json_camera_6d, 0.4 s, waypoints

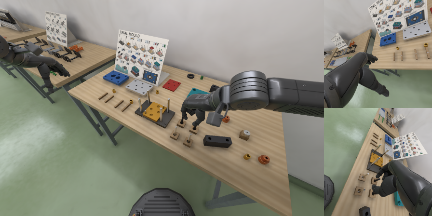R 106 45 456, -1 66 75, -72 -53 46, 13, tips 15 25 124, 16 64 125, 6 43 74, -10 40 66, -21 39 59. L -440 -113 511, 0 67 74, 1 74 -67, 96, tips 15 12 123, 21 -106 124, 4 -106 125, -13 -107 122, -28 -104 102. Base. Head 0 46. Camera 527, 0 -67 -74
{"right": {"position": [0.106, 0.045, 0.456], "rotation": [-0.699, 0.533, -0.477, -0.716, -0.528, 0.458], "gripper": 0.013, "thumb": [0.015, 0.025, 0.124], "index": [0.016, 0.064, 0.125], "middle": [0.006, 0.043, 0.074], "ring": [-0.010, 0.040, 0.066], "little": [-0.021, 0.039, 0.059]}, "left": {"position": [-0.440, -0.113, 0.511], "rotation": [1.000, -0.003, 0.007, 0.007, 0.741, -0.672], "gripper": 0.096, "thumb": [0.015, 0.012, 0.123], "index": [0.021, -0.106, 0.124], "middle": [0.004, -0.106, 0.125], "ring": [-0.013, -0.107, 0.122], "little": [-0.028, -0.104, 0.102]}, "base": [0.000, 0.000, 0.000], "head": [-0.001, 0.798]}

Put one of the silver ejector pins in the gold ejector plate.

{"right": {"position": [0.123, 0.091, 0.479], "rotation": [-0.715, 0.517, -0.470, -0.699, -0.533, 0.477], "gripper": 0.011, "thumb": [0.015, 0.028, 0.125], "index": [0.015, 0.067, 0.125], "middle": [0.006, 0.043, 0.075], "ring": [-0.009, 0.040, 0.066], "little": [-0.021, 0.038, 0.059]}, "left": {"position": [-0.440, -0.113, 0.511], "rotation": [1.000, -0.002, 0.007, 0.007, 0.740, -0.672], "gripper": 0.096, "thumb": [0.015, 0.012, 0.123], "index": [0.021, -0.106, 0.124], "middle": [0.004, -0.106, 0.125], "ring": [-0.013, -0.107, 0.122], "little": [-0.028, -0.104, 0.102]}, "base": [0.000, 0.000, 0.000], "head": [-0.001, 0.798]}
